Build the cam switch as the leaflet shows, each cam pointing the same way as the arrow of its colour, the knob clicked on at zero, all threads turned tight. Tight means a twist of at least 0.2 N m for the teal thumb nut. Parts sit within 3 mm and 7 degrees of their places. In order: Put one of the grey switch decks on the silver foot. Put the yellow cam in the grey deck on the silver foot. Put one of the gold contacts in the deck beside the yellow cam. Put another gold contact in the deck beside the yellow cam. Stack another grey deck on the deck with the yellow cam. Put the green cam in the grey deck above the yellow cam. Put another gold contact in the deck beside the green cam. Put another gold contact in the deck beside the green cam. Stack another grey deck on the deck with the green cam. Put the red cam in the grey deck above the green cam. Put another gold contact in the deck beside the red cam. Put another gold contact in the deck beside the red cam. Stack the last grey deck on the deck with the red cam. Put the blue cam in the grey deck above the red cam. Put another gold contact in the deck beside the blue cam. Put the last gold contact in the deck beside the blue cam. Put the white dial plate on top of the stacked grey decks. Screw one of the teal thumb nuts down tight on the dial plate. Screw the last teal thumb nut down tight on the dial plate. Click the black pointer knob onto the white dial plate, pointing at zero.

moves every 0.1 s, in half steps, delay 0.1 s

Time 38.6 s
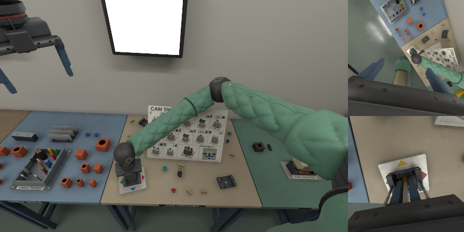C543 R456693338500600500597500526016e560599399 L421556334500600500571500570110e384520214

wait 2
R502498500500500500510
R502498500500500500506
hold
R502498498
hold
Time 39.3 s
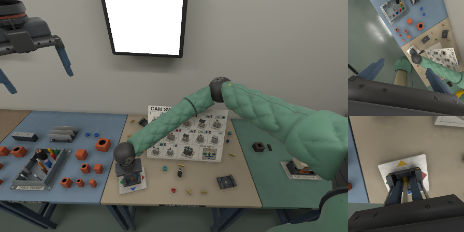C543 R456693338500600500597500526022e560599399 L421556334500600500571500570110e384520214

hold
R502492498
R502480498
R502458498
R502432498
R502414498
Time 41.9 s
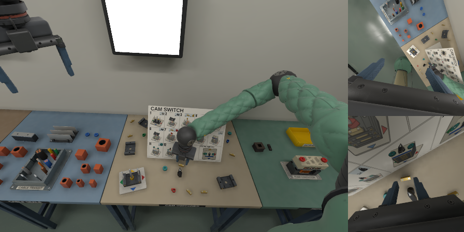C543 R519691361500600500595500468040e629590403 L421556334500600500571500570110e384520214

hold
R501496496
hold
hold
hold
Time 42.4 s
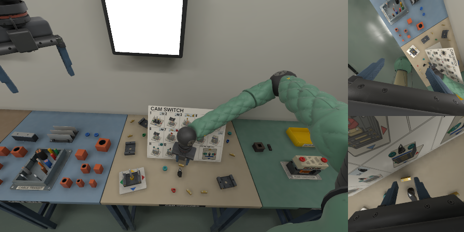C543 R519691361500600500595500468043e629590403 L422556334500600500571500570110e384520214

hold
hold
R499496496
R497496495
hold
hold
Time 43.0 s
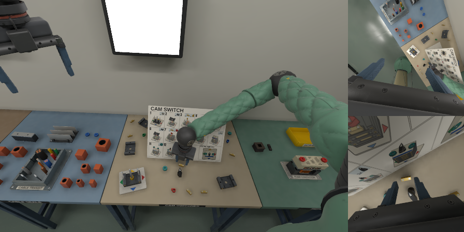C543 R519691361500600500595500468043e629590403 L421556334500600500571500570110e384520214

hold
R499514496
R497530493
R499534494
R499528494
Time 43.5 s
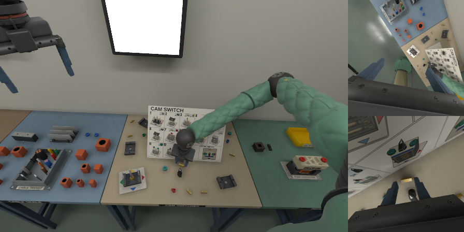C543 R518696360500600500595500468043e627593402 L421556334500600500571500570110e384520214

R501516496
hold
hold
R500498498500502500481
R500498498
hold
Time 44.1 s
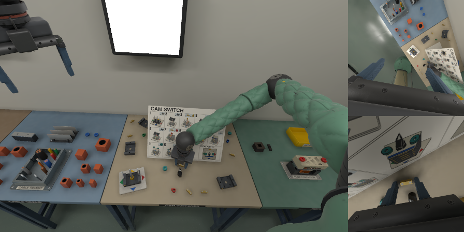C543 R518699360500600500594500467043e627594402 L421556334500600500571500570110e384520214

hold
hold
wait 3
R501484496
R497470495500498500500
R482458488500494500500
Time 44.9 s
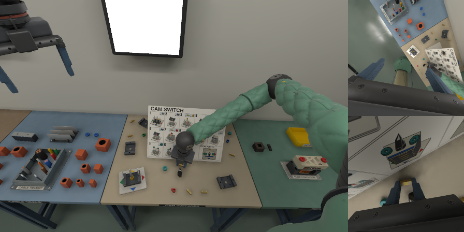C543 R518697360500600500594500467029e627593402 L421556334500600500571500570110e384520214

R461452480500490498500e450486515
R433444468500482498500
R412440458500476500500
R401438452500472500500
R398434451500472500500
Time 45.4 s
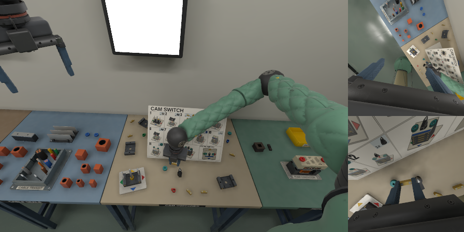C543 R504684353500600500598500481029e609591406 L421556334500600500571500570110e384520214

R398434451500472500500e374484506
R400436452500472500500e375478502
R398436449500470500500
R398440449500470502500
R399458453500472502500
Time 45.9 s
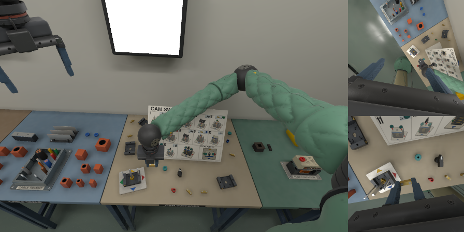C543 R476668341501600500600499508029e578585406 L421556334500600500571500570110e384520215

R409482455500476500500
R431510466500480500500
R457530479502486502500
R482556490
R497572495
